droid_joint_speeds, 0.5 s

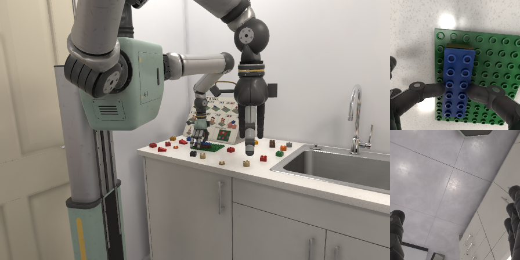R joints -33 144 40 120 -59 32 74, 462 -231 293, 0 0 -100, 0 100 0, 126, tips 0 -75 145, 23 74 147, 0 74 147, -23 74 147. L joints 96 40 114 98 63 2 23, 171 667 34, 1 -3 -100, 34 94 -2, 25, tips 0 23 130, 23 -78 145, 0 -19 131, -23 -78 145. Torso joints 860. Base. Camera 476 -904 468, -21 95 -22, 98 21 -3

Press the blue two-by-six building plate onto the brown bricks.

[0.00, 0.01, 0.01, 0.00, 0.00, 0.00, 0.01, 0.00, 0.000, 0.000, 0.000, 0.000, 0.000, 0.000, 0.000, 0.000, 0.000, 0.000, 0.000, 0.000, -0.05, 0.03, 0.08, -0.06, -0.04, -0.02, 0.03, 0.92, 0.000, -0.007, -0.007, 0.000, 0.003, 0.000, 0.000, 0.009, -0.009, 0.000, 0.000, 0.000, -0.001, 0.000, 0.000, 0.000]
